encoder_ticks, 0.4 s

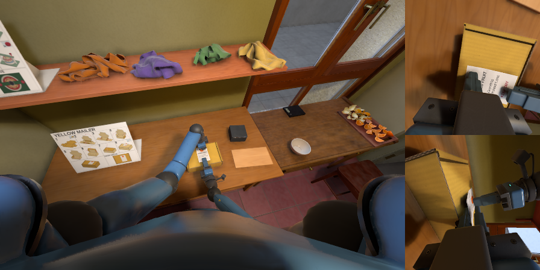R joints -44 -14 80 -107 -31 27, 453 -12 95, 95 23 -21, 20 5 98, 13. L joints -22 23 67 8 -85 -55, 548 -5 90, 4 -17 -98, -97 -23 0, 0. Torso joints 819. Base. Head 0 56. Camera 100 0 913, 56 0 -83, 0 -100 0
1553,1886,2964,829,1696,2353,13,1802,2314,2808,2143,1085,1421,0,819,0,0,2048,2048,2685

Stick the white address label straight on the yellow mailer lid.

1552,1884,2966,831,1697,2350,14,1803,2315,2796,2144,1096,1417,0,819,0,0,2048,2049,2685
